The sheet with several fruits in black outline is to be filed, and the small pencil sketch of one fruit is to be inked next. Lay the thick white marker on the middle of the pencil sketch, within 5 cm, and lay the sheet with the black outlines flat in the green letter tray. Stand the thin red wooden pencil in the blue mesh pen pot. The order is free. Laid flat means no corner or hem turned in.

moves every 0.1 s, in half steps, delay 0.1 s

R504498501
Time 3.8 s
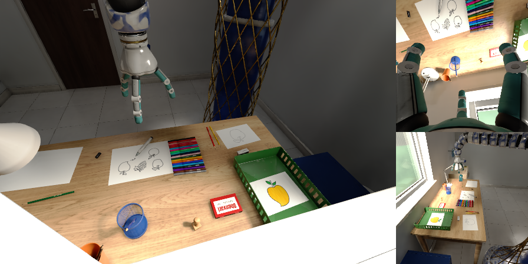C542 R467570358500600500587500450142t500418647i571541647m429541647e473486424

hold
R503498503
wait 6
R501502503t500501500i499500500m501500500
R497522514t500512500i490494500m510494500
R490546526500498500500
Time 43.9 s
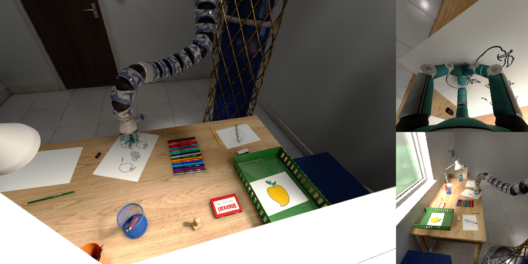C542 R420671414500600500540500408000t500494632i506504633m494504633e449599474

R474504537500456500500
R475504535502458501500
R479504531502466501500
R484504524500474500500
R492504514500484500500
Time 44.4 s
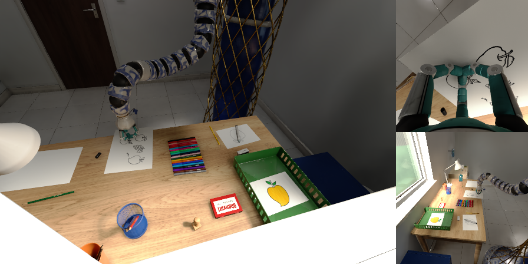C542 R415671421500600500566500425000t500494632i505504633m494504633e443601481

R497504507
hold
hold
R499482502493504497500i491494494
R499464502484510496500t500500498i497498496m503498496
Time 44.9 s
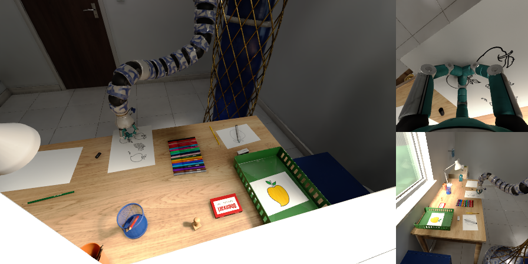C542 R414671423500600500571500430000t500494632i505504633m494504633e442601482

R501456503473514492500t500490501i507504498m493504499
R504462501466514489500t500484501i514508499m486508499
R506472500461514485500t500485502i514508501m486508501
R507476498460514482500t500492500
R506478500460516482500t500497499
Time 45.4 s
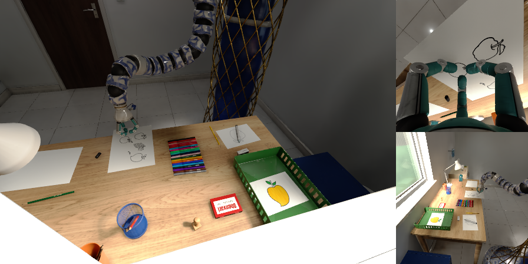C542 R414664422505598481564482426024t500479634i517510632m483510632e434602497

R504476500459516484500i501501500e476528592
R505480504459516484500
R506480507459514484500
R504482510460514482500
R504482512459512479500
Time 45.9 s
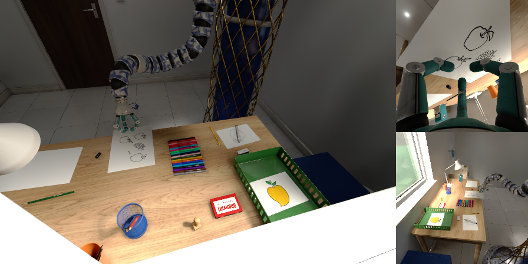C542 R415659422513587452552453428032t500476633i520512633m479512633e429609517

R502484516459512477500
R500486522462510476500
R499488523462510476500
R500490526461510478500
R500492528461510478500
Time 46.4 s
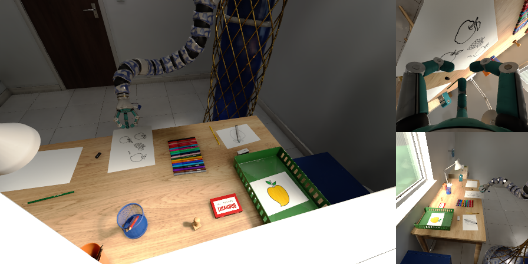C542 R415656425521567428535427442032t500476633i520512633m479512633e431621534

R498492532461512478500
R497500546462510476500
R493508562462508476500
R488516575463506474500
R487524577464504477500
